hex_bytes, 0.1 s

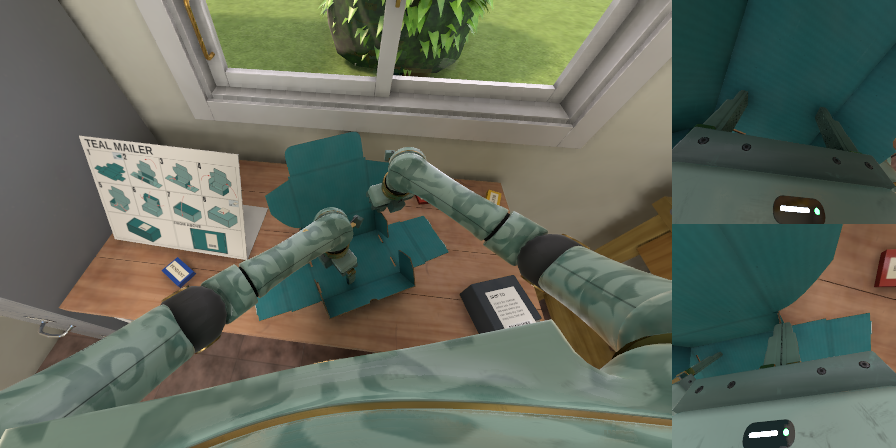R 127 574 441, -10 96 27, 94 0 34, 0. L 9 657 299, 8 100 5, 59 0 -81, 95. Base. Head -10 56. Camera 672, 0 83 56, 100 0 0

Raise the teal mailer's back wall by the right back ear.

76F7FE7F980C815806F4580080080080080080020F800800800800800
